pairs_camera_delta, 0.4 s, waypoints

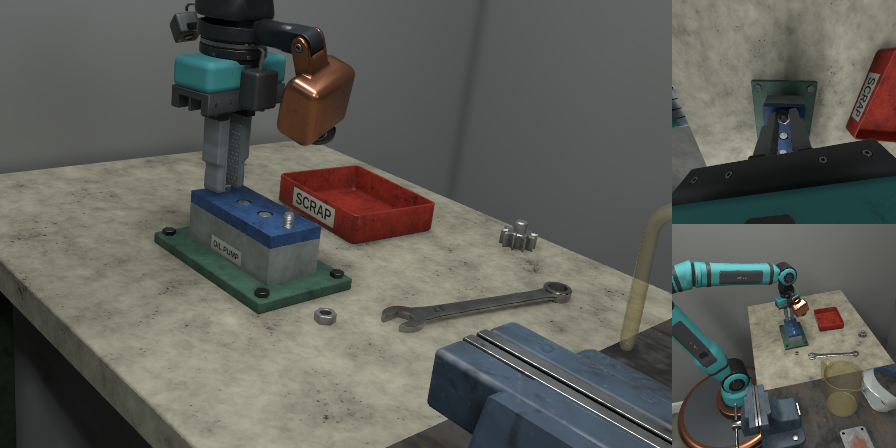R -111 -47 838, -11 93 35, 57 -23 79, 16. Camera 339, 11 -93 -35

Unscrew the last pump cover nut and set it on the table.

position x=+0 y=+0 z=+0 rotation rx=+6.4 ry=-53.8 rz=-20.3 grip=-16
